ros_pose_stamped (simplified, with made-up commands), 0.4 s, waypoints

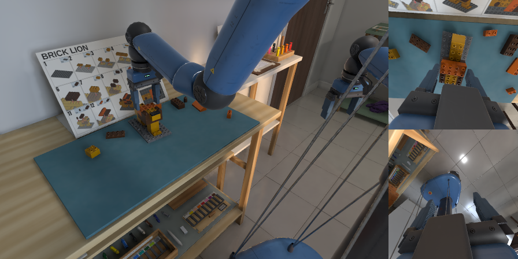R 246 -252 92, 0 0 -100, -21 -98 0, 94. L 530 352 115, 0 0 -100, 22 -98 0, 65. Camera -216 516 539, 74 -34 -58, -41 -91 2
right_pose: {position: {x: 0.2460, y: -0.2517, z: 0.0921}, orientation: {x: 0.995, y: -0.103, z: 0.000, w: 0.002}}
right_gripper: {position: 0.0940}
left_pose: {position: {x: 0.5302, y: 0.3515, z: 0.1149}, orientation: {x: 0.994, y: 0.108, z: 0.000, w: 0.000}}
left_gripper: {position: 0.0655}

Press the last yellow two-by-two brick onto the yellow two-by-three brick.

right_pose: {position: {x: 0.2462, y: -0.2518, z: 0.0920}, orientation: {x: 0.995, y: -0.104, z: 0.000, w: 0.002}}
left_pose: {position: {x: 0.5213, y: 0.3776, z: 0.1290}, orientation: {x: 0.994, y: 0.110, z: -0.001, w: 0.001}}
left_gripper: {position: 0.0455}
